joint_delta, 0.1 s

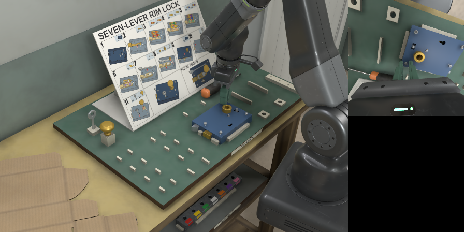R joints 18 38 106 0 36 153, 416 -183 885, -1 0 -100, -16 99 0, 14. Torso joints 480. Base. Camera -36 885 1694, 40 -68 -61, -85 -52 2

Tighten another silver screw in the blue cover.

R495482504501513211500 B500500500
